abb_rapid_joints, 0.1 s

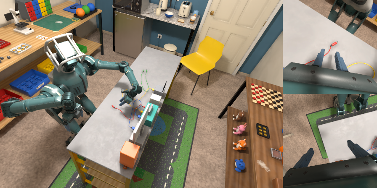R joints -5 124 31 107 -50 101 -148, 339 -340 262, 0 0 -100, 0 100 0, 110. L joints 96 20 -93 67 -50 102 -106, 452 58 93, -54 -23 -81, -38 93 -1, 34. Torso joints 246. Base. Camera 845 -765 1160, -19 67 -72, 92 38 11
T_ROB_R: MoveAbsJ [-4.6,124.0,31.2,106.5,-49.6,100.7,-148.4], vmax, fine, tool0;
T_ROB_R: g_MoveTo 110.0;
T_ROB_L: MoveAbsJ [96.2,19.5,-93.0,67.4,-50.0,102.1,-106.2], vmax, fine, tool0;
T_ROB_L: g_MoveTo 34.0;
Set_torso [246.5];
Set_base [0.0,0.0,0.0];

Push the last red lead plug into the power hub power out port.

T_ROB_R: MoveAbsJ [-4.6,124.1,31.3,106.4,-49.5,100.8,-148.5], vmax, fine, tool0;
T_ROB_L: MoveAbsJ [97.8,13.9,-95.5,65.3,-51.0,108.3,-118.7], vmax, fine, tool0;
Set_torso [245.3];
